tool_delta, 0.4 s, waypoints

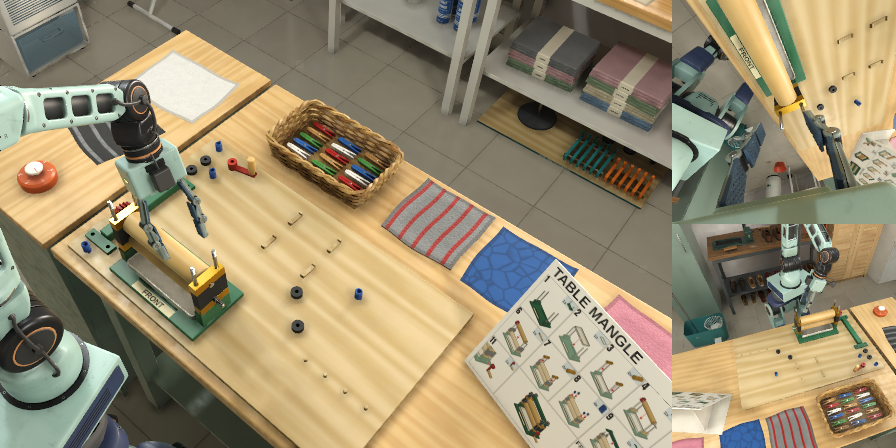R -254 994 735, 23 93 -27, 77 -1 64, 70. Base. Camera 1253, 3 79 61, 100 -3 0

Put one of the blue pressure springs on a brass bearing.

R578463453517507546465 B500500500
